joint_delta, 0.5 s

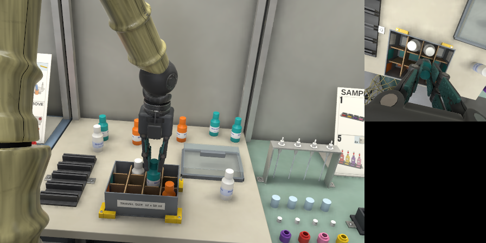R joints 151 7 -39 124 27 -32 -38, 503 -535 130, 1 1 -100, -37 -93 -1, 20. Torso joints 592. Camera -192 -316 639, 81 -34 -47, -35 -93 7

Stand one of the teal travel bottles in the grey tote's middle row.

R472524516503522543481480
